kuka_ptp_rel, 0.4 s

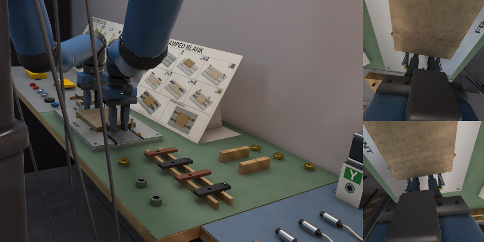R joints -49 35 50 -1 -88 -17, 441 193 36, -2 -3 -100, 91 -41 0, 25. L joints 20 18 77 -2 -94 -134, 526 382 35, 2 4 -100, -91 41 0, 26. Torso joints 782. Base. Camera -399 -515 429, 82 48 -31, 53 -85 8

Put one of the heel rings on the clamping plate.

R: PTP_REL {A1 0.25, A2 -2.10, A3 3.85, A4 0.00, A5 -1.75, A6 -0.26}
R: GRIP(25.3)
L: PTP_REL {A1 0.80, A2 1.28, A3 -1.62, A4 0.02, A5 0.34, A6 -0.79}
L: GRIP(25.7)
